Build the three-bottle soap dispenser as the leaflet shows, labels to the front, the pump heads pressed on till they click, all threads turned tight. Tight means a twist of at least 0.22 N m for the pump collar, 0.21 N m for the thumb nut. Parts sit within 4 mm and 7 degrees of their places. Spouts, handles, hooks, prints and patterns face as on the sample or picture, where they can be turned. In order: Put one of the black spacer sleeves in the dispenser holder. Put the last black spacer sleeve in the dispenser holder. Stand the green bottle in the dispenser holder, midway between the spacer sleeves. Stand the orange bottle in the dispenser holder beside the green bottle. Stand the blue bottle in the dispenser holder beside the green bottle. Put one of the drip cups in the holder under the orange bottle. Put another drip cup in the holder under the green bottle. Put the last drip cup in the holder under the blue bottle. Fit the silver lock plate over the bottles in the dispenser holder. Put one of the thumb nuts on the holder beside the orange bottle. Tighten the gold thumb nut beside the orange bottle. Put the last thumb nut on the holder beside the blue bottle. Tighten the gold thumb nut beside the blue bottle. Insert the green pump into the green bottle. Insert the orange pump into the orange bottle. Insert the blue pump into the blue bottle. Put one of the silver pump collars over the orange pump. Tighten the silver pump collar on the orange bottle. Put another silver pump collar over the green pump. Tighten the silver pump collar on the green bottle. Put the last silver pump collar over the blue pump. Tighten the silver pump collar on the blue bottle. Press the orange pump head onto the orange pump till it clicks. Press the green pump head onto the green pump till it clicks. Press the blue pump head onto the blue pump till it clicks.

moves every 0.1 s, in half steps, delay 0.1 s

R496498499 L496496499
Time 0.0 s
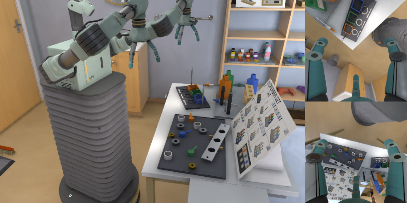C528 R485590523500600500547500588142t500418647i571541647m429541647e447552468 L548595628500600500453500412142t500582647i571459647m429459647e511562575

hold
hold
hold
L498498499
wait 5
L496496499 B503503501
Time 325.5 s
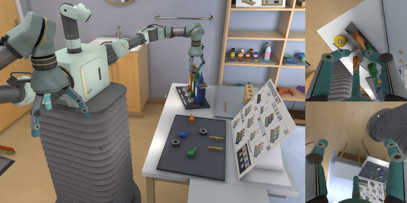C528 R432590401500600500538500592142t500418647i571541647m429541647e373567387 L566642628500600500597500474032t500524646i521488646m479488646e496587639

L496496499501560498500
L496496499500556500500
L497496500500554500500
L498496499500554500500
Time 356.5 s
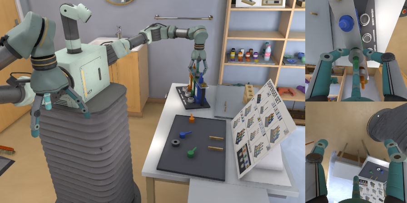C528 R432590401500600500538500592142t500418647i571541647m429541647e373567387 L568641608500600500407500462042t500529647i525486647m475485646e502585634

L497496500t500501500m499500500
L497496500500492500500t500501500i501499500
L497496500500476500500
L497496500500448500500
L497498500500412500500
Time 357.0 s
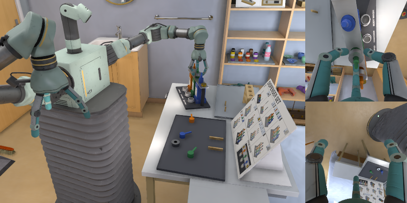C528 R432590401500600500538500592142t500418647i571541647m429541647e373567387 L568641608500600500412500452043t500530647i526485647m474485647e502585634

L497498500500384500500e501502498
L497498500500370500500
L498496499500366500500
L498496499500364500500
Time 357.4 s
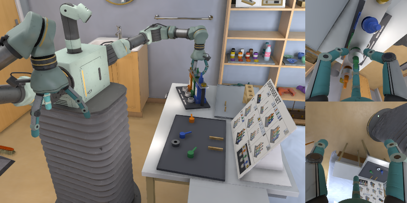C528 R432590401500600500538500592142t500418647i571541647m429541647e373567387 L568641608500600500464500407043t500530647i526485647m474485647e502585634

L497496500500364500500
L497498500500364500500
L497498500500364500500
L497498500500364500500
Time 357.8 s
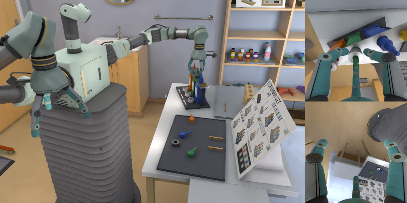C528 R432590401500600500538500592142t500418647i571541647m429541647e373567387 L568641608500600500541500409043t500530647i526485647m474485647e502587634

L497496500500364500500
L497496500500364500500
L498496499500364500500
L498498499500364500500
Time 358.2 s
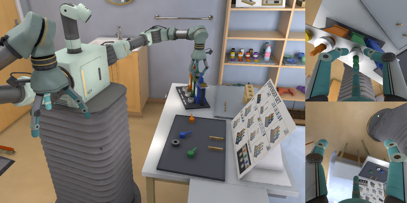C528 R432590401500600500538500592142t500418647i571541647m429541647e373567387 L568641608500600500594500465043t500530647i526485647m474485647e502589634

L497498500500364500500
L497498500500364500500
L497496500500362500500
L497498500500362500500e505504496
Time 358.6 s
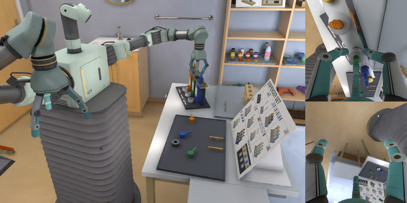C528 R432590401500600500538500592142t500418647i571541647m429541647e373567387 L568641608500600500591500542043t500530647i526485647m474485647e502591634

L497498500500364500500
L497498500500364500500
L497496500500364500500
L498496499500364500500
